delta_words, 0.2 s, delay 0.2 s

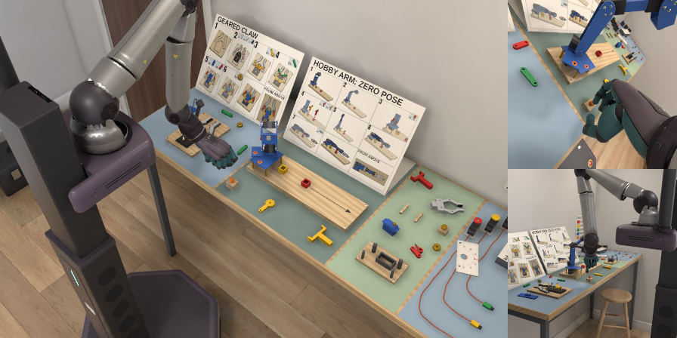R -140 1179 1168, 0 100 -1, 96 0 -29, 12, tips 17 28 106, 18 66 107, 6 43 74, -10 40 66, -21 39 59. Base. Camera 1248, -2 72 70, 100 3 0

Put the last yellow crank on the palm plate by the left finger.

R right 23 down 1 near 52 ccw 40 open 1t500500500m500500500r500500500l500500500 B500500500
